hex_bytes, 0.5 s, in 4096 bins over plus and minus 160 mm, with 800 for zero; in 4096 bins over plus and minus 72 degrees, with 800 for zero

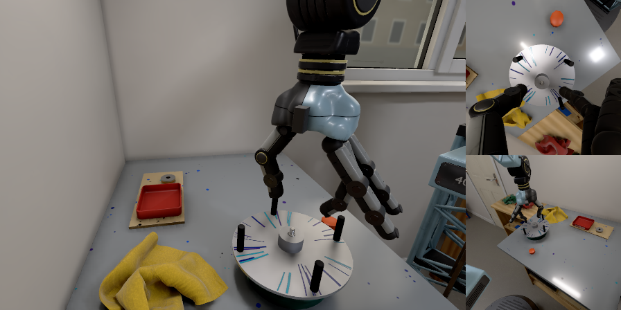R 117 207 340, 0 100 1, 83 0 -56, 62, tips 0 -44 176, 30 123 159, 0 42 178, -30 121 160. Camera 361, 1 38 92, 100 -3 0

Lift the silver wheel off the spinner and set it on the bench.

7947E98BA7FE7F48119698008008008008008008008008008008147F1
